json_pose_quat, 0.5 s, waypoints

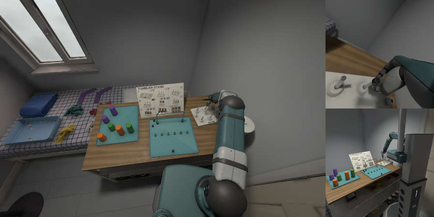R 783 -86 115, 0 0 -100, 99 -14 0, 8, tips 15 30 124, 16 60 126, 7 45 62. Base. Camera 13 188 959, 60 12 -79, 20 -98 0
{"arm": {"position": [0.783, -0.086, 0.115], "rotation": [0.001, -0.755, -0.655, -0.001], "gripper": 0.008, "thumb": [0.015, 0.030, 0.124], "index": [0.016, 0.060, 0.126], "middle": [0.007, 0.045, 0.062]}, "base": [0.000, 0.000, 0.000]}

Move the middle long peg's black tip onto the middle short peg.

{"arm": {"position": [0.783, -0.086, 0.116], "gripper": 0.015, "thumb": [0.015, 0.025, 0.124], "index": [0.015, 0.068, 0.125], "middle": [0.007, 0.042, 0.070]}}
